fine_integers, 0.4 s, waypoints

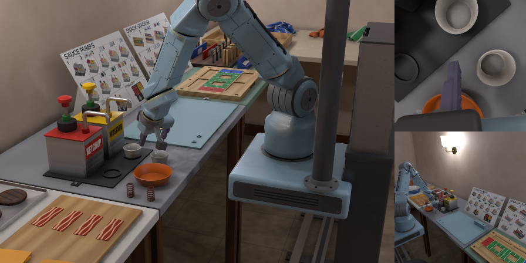R 466 143 71, 41 -24 -88, -50 -87 0, 70. Base. Camera -178 1432 688, 32 -87 -38, -94 -34 -1
46638,14276,7101,28285,-7537,7137,7003,0,0,0

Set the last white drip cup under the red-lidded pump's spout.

42513,14937,6317,28329,-7549,7029,7003,2,-15,0
